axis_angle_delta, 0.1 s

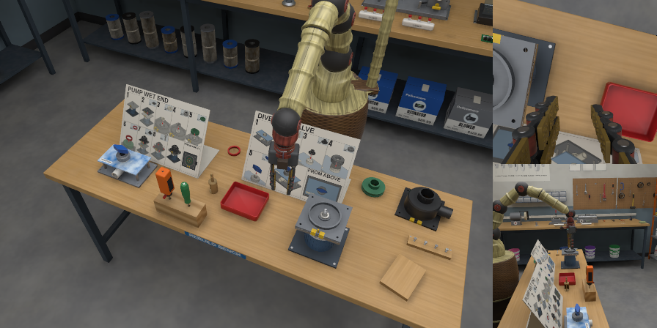R 628 -236 244, 0 0 -100, -12 -99 0, 39. Base. Camera 1495 -302 1259, -69 -4 -72, -4 100 -2

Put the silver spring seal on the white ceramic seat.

position: -0.1 0.0 0.0
base: -1.3 -3.5 0.0
